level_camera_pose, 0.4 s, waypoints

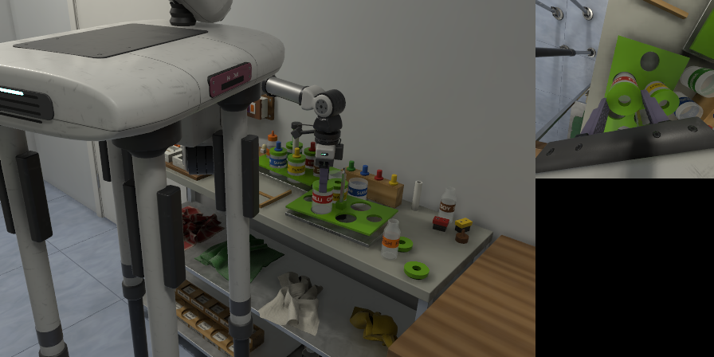R 164 590 1259, 0 100 0, 18 0 98, 55. Base. Camera 709, 1 42 91, 100 -2 0
R541647565500600500518500598055 B500500500

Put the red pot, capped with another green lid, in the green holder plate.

R541652565500600500494500600046
